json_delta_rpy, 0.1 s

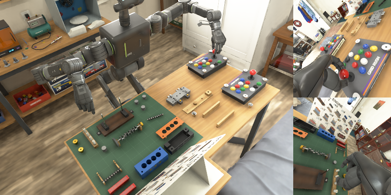R 369 -459 993, 0 0 -100, 95 -30 0, 19, tips 14 23 124, 15 71 126, 6 43 74, -10 41 66, -22 39 60. L 404 441 902, 0 1 -100, -89 46 0, 28, tips 16 -25 124, 24 -68 125, 6 -68 125, -10 -43 56, -22 -41 51. Base. Camera 1123 -638 1735, -59 39 -70, 63 77 -10

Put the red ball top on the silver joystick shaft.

{"right": {"grip": 0.19}, "left": {"position": {"x": 0.1, "y": 0.6, "z": -0.1}, "rotation": {"roll": 0.1, "pitch": -0.1, "yaw": -11.3}, "grip": 0.14}}
